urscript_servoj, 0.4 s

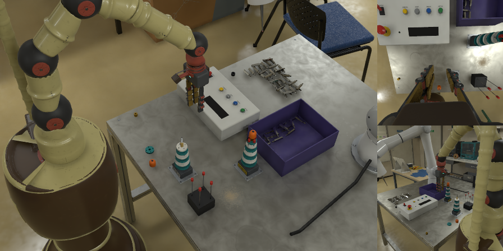R joints 3 2 31 99 0 46 -14, 538 -24 241, 2 -1 -100, 19 -98 1, 35. Torso joints 252. Base. Camera 39 -1154 1498, 25 62 -74, 92 -39 -1
servoj([0.0454, 0.0374, 0.5463, 1.7311, -0.0064, 0.8036, -0.2370])
rq_move(187)
set_torso([0.252])
set_base([0.000, 0.000, 0.0000])

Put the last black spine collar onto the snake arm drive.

servoj([-0.0781, 0.2079, 0.5293, 1.5626, 0.0099, 0.7904, -0.1420])
set_base([0.000, 0.000, 0.0001])
